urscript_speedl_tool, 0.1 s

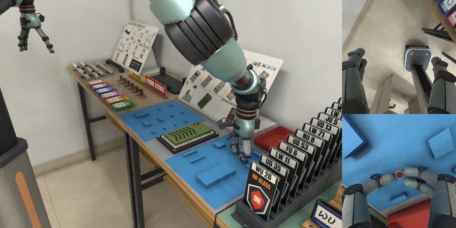R 218 496 660, 0 100 0, -6 0 100, 17, tips 0 -17 130, 12 16 131, -12 17 131. L -585 255 1110, 0 100 0, 96 0 -29, 126, tips 0 75 145, 12 -74 147, -12 -74 147. Base. Camera 1283, 0 46 89, 100 0 0

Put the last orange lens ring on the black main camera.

speedl(in_tool([-0.002, -0.001, 0.005, 0.00, 0.00, 0.00]), a=5) # right
rq_move(221) # right
set_thumb([0.000, 0.000, 0.000]) # right
set_index([0.000, 0.000, 0.000]) # right
set_middle([0.000, 0.000, 0.000]) # right
speedl(in_tool([0.000, 0.000, 0.000, 0.00, 0.00, 0.00]), a=5) # left
rq_move(0) # left
set_thumb([0.000, 0.000, 0.000]) # left
set_index([0.000, 0.000, 0.000]) # left
set_middle([0.000, 0.000, 0.000]) # left
set_base([0.000, 0.000, 0.00])
